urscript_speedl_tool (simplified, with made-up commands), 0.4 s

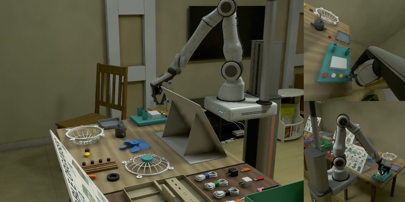R 39 526 1953, -1 100 -1, -100 -1 4, 3, tips 22 47 177, 23 80 178, 9 64 89, -15 61 80, -31 59 72. Base. Camera 631, 0 26 97, 100 1 0

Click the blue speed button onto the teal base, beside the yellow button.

speedl(in_tool([-0.002, 0.002, 0.081, 0.00, -0.01, 0.00]), a=5)
rq_move(255)
set_thumb([0.000, 0.000, 0.000])
set_index([0.000, 0.000, 0.000])
set_middle([0.000, 0.000, 0.000])
set_ring([0.000, 0.000, 0.000])
set_little([0.000, 0.000, 0.000])
set_base([0.000, 0.000, 0.000])
